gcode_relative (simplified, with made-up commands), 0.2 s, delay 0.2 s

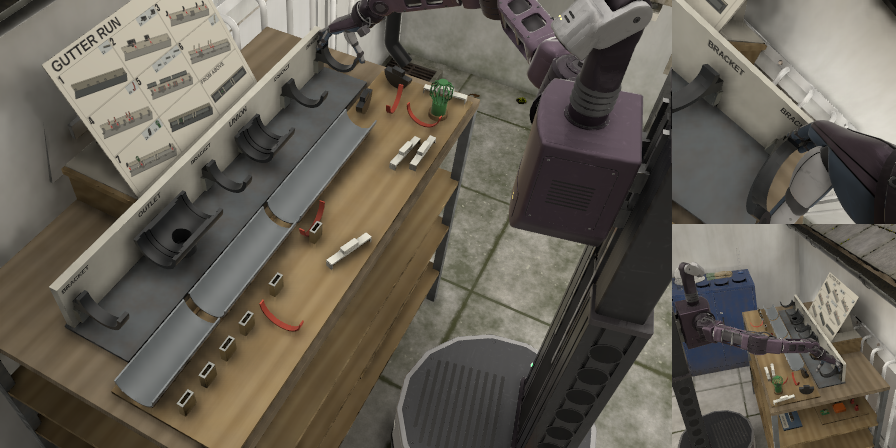R 583 -463 90, 1 2 -100, 98 -21 0, 81, tips 12 -21 98, 17 97 100, 4 95 102, -10 91 102, -24 90 84. Base. Camera 187 924 1116, 18 -63 -75, -96 -29 2

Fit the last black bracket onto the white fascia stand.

G91 G1 X-1.7 Y0.6 Z-7.3 A0.6 B2.1 C-0.1 S80.6
